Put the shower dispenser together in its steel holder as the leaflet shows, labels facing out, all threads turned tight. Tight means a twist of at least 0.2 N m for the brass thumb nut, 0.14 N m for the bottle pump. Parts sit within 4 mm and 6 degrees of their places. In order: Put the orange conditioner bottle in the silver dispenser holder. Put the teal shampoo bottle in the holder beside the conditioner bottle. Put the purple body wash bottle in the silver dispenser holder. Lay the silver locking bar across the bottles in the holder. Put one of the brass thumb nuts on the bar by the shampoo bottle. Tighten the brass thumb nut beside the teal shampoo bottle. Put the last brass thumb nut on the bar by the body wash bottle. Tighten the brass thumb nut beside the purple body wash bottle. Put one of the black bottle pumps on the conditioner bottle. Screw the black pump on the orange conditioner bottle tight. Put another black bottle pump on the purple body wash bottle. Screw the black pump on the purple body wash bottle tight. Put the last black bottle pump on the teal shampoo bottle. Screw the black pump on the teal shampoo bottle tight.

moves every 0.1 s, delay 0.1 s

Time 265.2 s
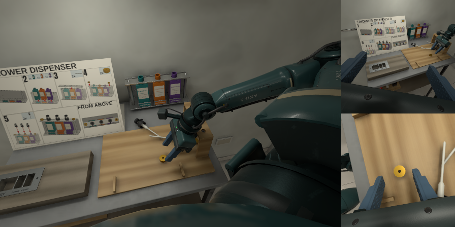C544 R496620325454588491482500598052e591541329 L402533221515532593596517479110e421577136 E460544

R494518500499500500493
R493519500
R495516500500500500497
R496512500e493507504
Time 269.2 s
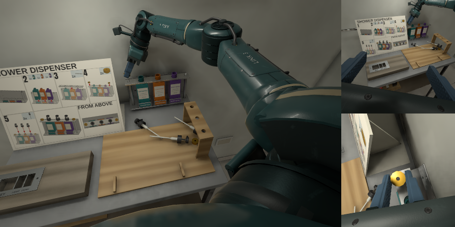C544 R453588398453588493486501599026e528537345 L402534221515532593596517479110e421578136 E460544

hold
hold
hold
R501500500
R502501499
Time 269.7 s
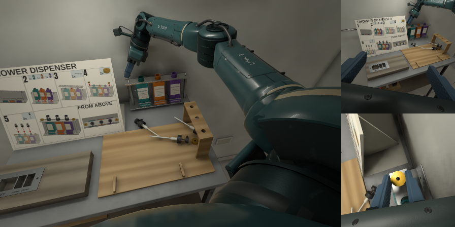C544 R453589399453588493486500599026e527537345 L402534221515532593596517479110e421578136 E460544

R501502499
R500504500
R500506500
R500506500
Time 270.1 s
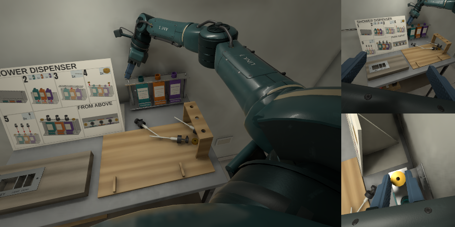C544 R453590399453588493486500599026e527538345 L402534221515532593596517479110e421578136 E460544

R500505500
R500505500
R500505500
R500507500
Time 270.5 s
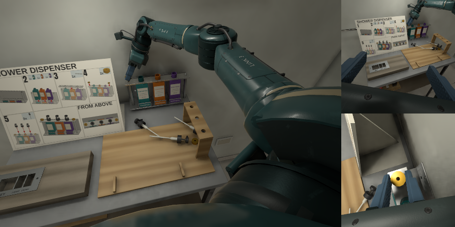C544 R453592399453588493486500599026e527539345 L402534221515532593596517479110e421578136 E460544

R500509500
R500501500
hold
hold
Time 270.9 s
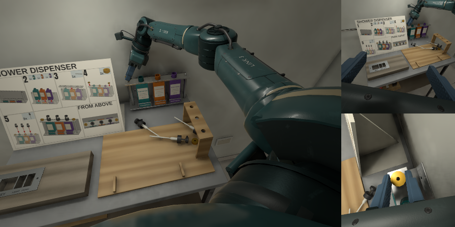C544 R453592399453588493486500599026e528539345 L402534221515532593596517479110e421578136 E460544

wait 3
R500500500
R500499499
R500498499
hold
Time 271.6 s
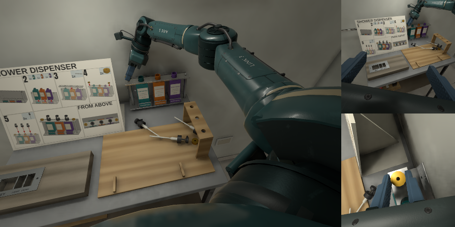C544 R453592399454588493486500599026e527539345 L402534221515532593596517479110e421578136 E460544

R499499499
R499502499
R500505500
R500506500
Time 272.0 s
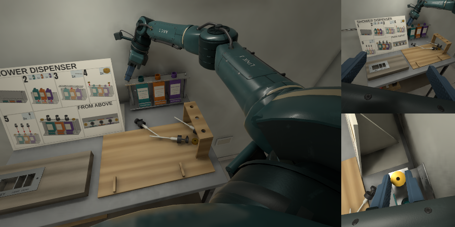C544 R453593399453588493486500599026e528539345 L402534221515532593596517479110e421578136 E460544

R500506500
R500506500
R500506500
R500508500
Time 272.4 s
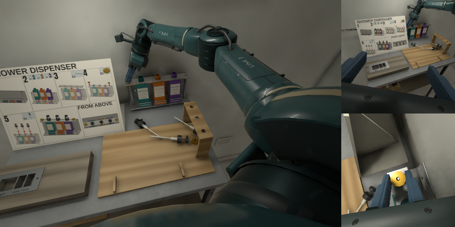C544 R453594399453588493486500599026e528540345 L402534221515532593596517479110e421578136 E460544

R500501501500500500500
R500501500
hold
hold
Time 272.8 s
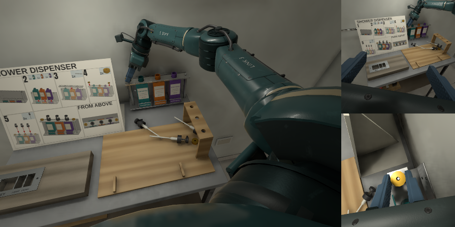C544 R453594399453588494486500599026e528540345 L402534221515532593596517479110e421578136 E460544

hold
hold
R500501500499500499510
R500501500499500498504
R502500501
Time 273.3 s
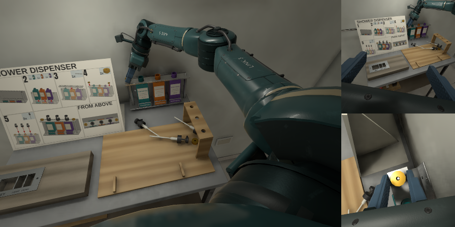C544 R453595399454588493486501599034e527540345 L402534221515532593596517479110e421578136 E460544

R506499502
R508499504
R503500505
R488500503
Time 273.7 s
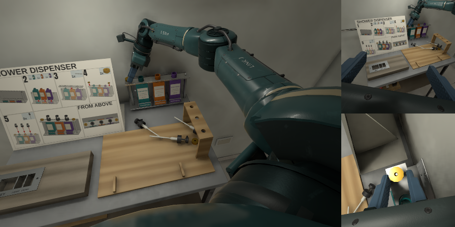C544 R455594399454589492486501599031e528540345 L402534221515532593596517479110e421578136 E460544

R476500500501500500500
R478500496
R491501492
R516501495
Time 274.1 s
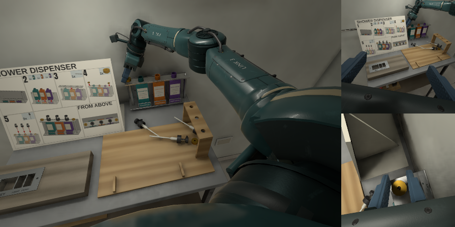C544 R449594398454589494486500599030e522540344 L402534221515532593596517479110e421578136 E460544

R532499500
R524500507
R505500509
R482500504
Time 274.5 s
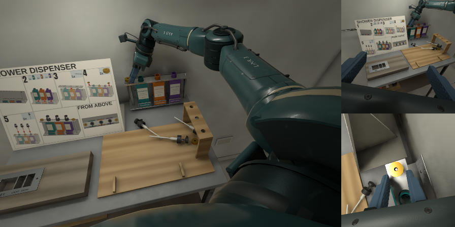C544 R457594400454588493486500599030e531540346 L402534221515532593596517479110e420578136 E460544

R469501498
R474500494
R491501493
R516502496
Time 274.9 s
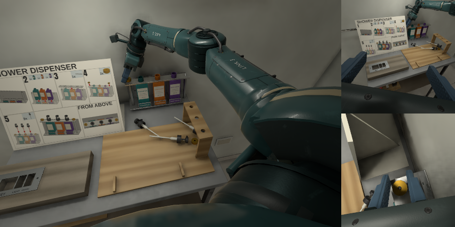C544 R448595398454589493485500599030e522541344 L402534221515532593596517479110e421578136 E460544

R532499501
R525498506
R506499509
R482500504
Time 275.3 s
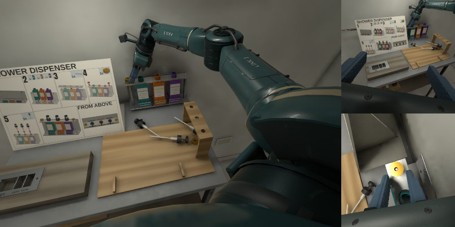C544 R457594400454589493486500599030e531540346 L402534221515532593596517479110e420578136 E460544

R468501498
R475500495
R491501493
R516503496
